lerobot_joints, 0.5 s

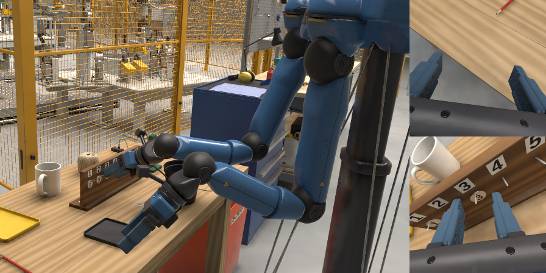R joints -30 16 86 -43 -67 -102, 643 -51 94, 77 -28 -57, -53 -79 -32, 40. L joints 23 -6 123 0 -73 160, 500 394 123, 65 28 -71, 15 -96 -24, 94. Torso joints 708. Base. Camera 321 1268 635, 3 -96 -29, -100 -5 8
{"right_j1.pos": -30.2, "right_j2.pos": 15.8, "right_j3.pos": 85.9, "right_j4.pos": -43.5, "right_j5.pos": -66.8, "right_j6.pos": -102.0, "right_grip.pos": 43, "left_j1.pos": 22.9, "left_j2.pos": -5.8, "left_j3.pos": 123.4, "left_j4.pos": -0.1, "left_j5.pos": -72.7, "left_j6.pos": 160.4, "left_grip.pos": 100, "t1.pos": 708.2, "forward.pos": 0.0, "left.pos": 0.0, "turn_left.pos": 0.0}

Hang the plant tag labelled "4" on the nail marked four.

{"right_j1.pos": -29.8, "right_j2.pos": 10.7, "right_j3.pos": 103.1, "right_j4.pos": -34.2, "right_j5.pos": -76.6, "right_j6.pos": -99.7, "right_grip.pos": 43, "left_j1.pos": 22.9, "left_j2.pos": -5.8, "left_j3.pos": 123.3, "left_j4.pos": -0.1, "left_j5.pos": -72.7, "left_j6.pos": 160.5, "left_grip.pos": 100, "t1.pos": 708.2, "forward.pos": 0.0, "left.pos": 0.1, "turn_left.pos": 0.0}
